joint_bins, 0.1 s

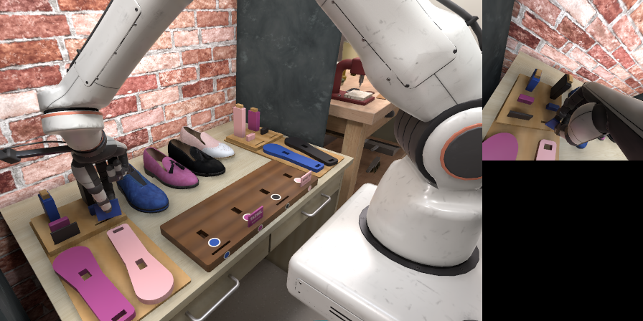R joints -33 37 97 -63 47 82, 646 268 78, -7 -5 -100, 92 -39 -5, 0, tips 21 56 177, 34 75 178, 9 77 177, -14 58 81, -31 59 73. Torso joints 508. Base. Camera 28 453 495, 60 -64 -48, -73 -68 0

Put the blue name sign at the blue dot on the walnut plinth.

127 128 126 134 147 137 0 128 128 128 128 128 128 128 128 128 128 129 128 128 129 128 128 128 128 128
